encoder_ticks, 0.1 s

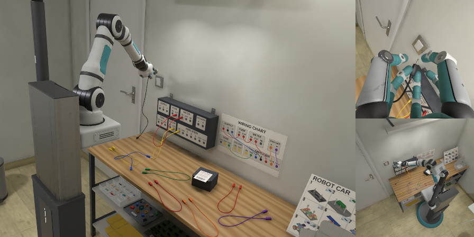R joints -27 23 103 -35 -11 140, 711 369 1288, 73 50 -46, 42 -86 -28, 42, tips 0 -37 147, 35 -11 147, 21 29 147, -2 13 146, -8 -9 146. Torso joints 837. Base. Camera -544 -1134 1688, 68 65 -34, 71 -70 9
1737,2313,3222,1651,1920,3637,42,0,-37,147,35,-11,147,21,29,147,-2,13,146,-8,-9,146,837,0,0,2048

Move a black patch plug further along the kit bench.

1759,2357,3207,1680,1931,3609,26,0,-37,147,35,-11,147,21,30,147,-4,2,142,-4,2,142,837,0,0,2048
